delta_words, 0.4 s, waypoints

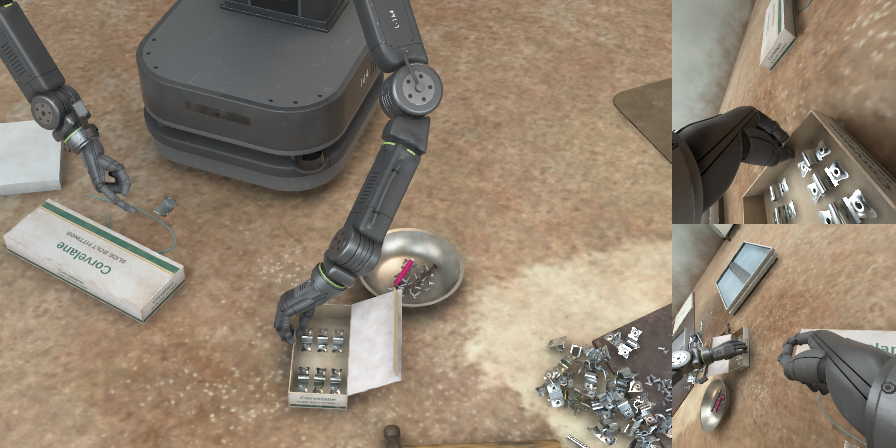R -343 1274 1375, 95 30 -5, -22 56 -80, 0, tips 27 66 80, 24 92 102, 5 34 54, -8 32 49, -18 32 46. L -57 1448 1173, -1 95 -31, 100 0 -3, 0, tips 14 -38 104, 18 -49 105, 3 -50 105, -11 -51 102, -23 -47 92. Camera 1482, 1 71 71, 100 -1 0

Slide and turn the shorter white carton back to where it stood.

R right 0t500500500i500500499m500500500r500500500l500500500 L right 2 near 2 ccw 1t500499500i500501500m500500500r500501500l500500500
